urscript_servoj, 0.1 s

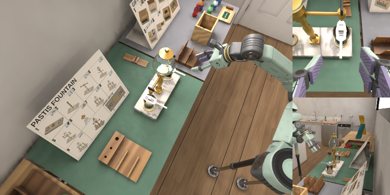R joints 109 93 -57 113 -84 84 16, 595 -353 240, 58 -9 -81, -15 -99 1, 60. Torso joints 621. Base. Camera 668 232 961, 11 -42 -90, -94 -34 4
servoj([1.8937, 1.6212, -0.9966, 1.9723, -1.4655, 1.4687, 0.2802])
rq_move(128)
set_torso([0.621])
set_base([0.000, 0.000, 0.0000])

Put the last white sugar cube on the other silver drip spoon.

halt
